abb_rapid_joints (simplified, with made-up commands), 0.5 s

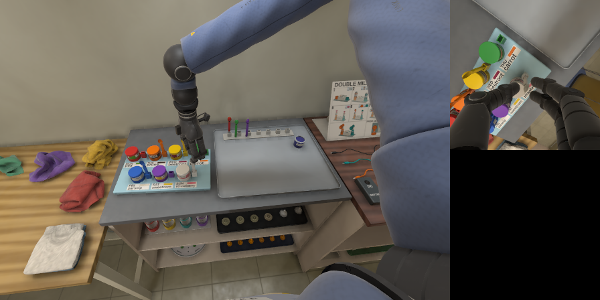R joints 114 22 -123 114 -59 13 -22, 673 -40 152, -3 3 -100, -94 -35 2, 19, tips 0 -21 177, 15 20 178, -15 20 178. Torso joints 763. Base. Head -15 46. Camera 136 -25 719, 67 -18 -72, -26 -97 0
MoveAbsJ [114.5,21.7,-122.8,113.6,-58.6,13.2,-21.9], v10, fine, tool0;
g_MoveTo 19.1;
Set_thumb [0.0,-21.4,176.5];
Set_index [15.2,20.3,177.5];
Set_middle [-15.2,20.0,177.9];
Set_torso [763.0];
Set_base [0.0,0.0,0.0];
Set_head [-15.2,46.0];

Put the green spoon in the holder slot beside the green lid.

MoveAbsJ [117.6,27.1,-126.1,107.1,-60.5,19.8,-30.7], v300, fine, tool0;
g_MoveTo 19.0;
Set_thumb [0.0,-21.5,176.1];
Set_index [15.2,20.2,177.6];
Set_middle [-15.2,20.0,177.8];
